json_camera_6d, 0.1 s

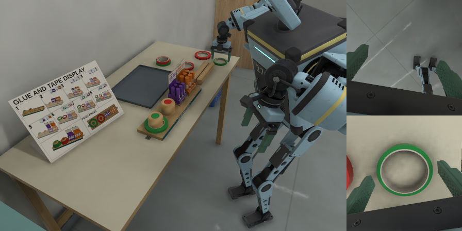R 320 -386 1708, 6 74 67, 89 27 -38, 102. L 246 60 776, -17 80 58, -18 -60 78, 110. Base. Camera 833, -3 -77 -64
{"right": {"position": [0.320, -0.386, 1.708], "rotation": [0.457, -0.619, 0.639, 0.887, 0.266, -0.377], "gripper": 0.102}, "left": {"position": [0.246, 0.060, 0.776], "rotation": [-0.970, -0.027, -0.241, -0.177, -0.600, 0.780], "gripper": 0.110}, "base": [0.000, 0.000, 0.000]}

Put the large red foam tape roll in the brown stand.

{"right": {"position": [0.309, -0.408, 1.695], "rotation": [0.426, -0.628, 0.651, 0.903, 0.246, -0.353], "gripper": 0.110}, "left": {"position": [0.246, 0.060, 0.775], "rotation": [-0.970, -0.027, -0.241, -0.177, -0.601, 0.780], "gripper": 0.110}, "base": [0.000, 0.000, 0.000]}
